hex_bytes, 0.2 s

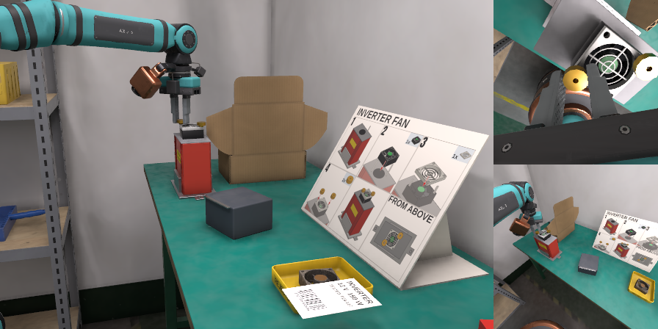R -190 207 1323, 0 100 0, 90 0 -43, 24. Camera 411, 0 25 97, 100 0 0

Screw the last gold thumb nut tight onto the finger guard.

7FF7FA8017FC7FD6B8D44
